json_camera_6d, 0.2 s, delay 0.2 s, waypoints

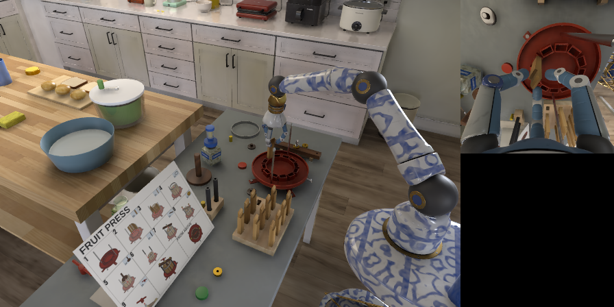R 172 -52 1338, -1 76 65, 54 55 -64, 31, tips 0 -24 147, 20 12 146, -20 12 146. Base. Camera 1703, -1 -79 -61
{"arm": {"position": [0.172, -0.052, 1.338], "rotation": [0.839, -0.348, 0.418, 0.544, 0.548, -0.635], "gripper": 0.031, "thumb": [0.000, -0.024, 0.147], "index": [0.020, 0.012, 0.146], "middle": [-0.020, 0.012, 0.146]}, "base": [0.000, 0.000, 0.000]}

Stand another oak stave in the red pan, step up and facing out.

{"arm": {"position": [0.166, -0.070, 1.317], "rotation": [0.842, -0.342, 0.417, 0.539, 0.548, -0.640], "gripper": 0.031, "thumb": [0.000, -0.024, 0.147], "index": [0.021, 0.012, 0.146], "middle": [-0.020, 0.012, 0.146]}, "base": [0.000, 0.000, 0.000]}
